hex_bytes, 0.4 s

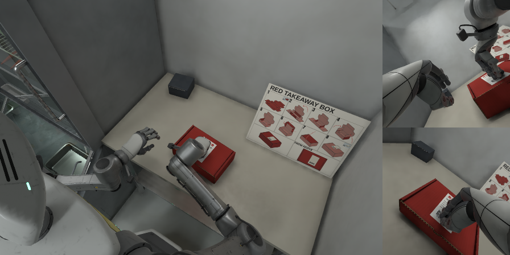R 8 938 513, -7 100 0, 48 4 87, 0, tips 17 43 133, 26 55 135, 6 53 134, -11 55 131. L -177 864 535, 44 71 55, -44 71 -55, 30, tips 15 -28 135, 25 -74 135, 7 -74 135, -12 -74 132. Base. Camera 1827, -2 82 58, 100 2 0

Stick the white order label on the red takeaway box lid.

54570B5CD6AA79B89EB157D971D8137FD8E77FF8008F18077FA8E18057FC800801800800800B5C800800800800800800800800800800800800800800800
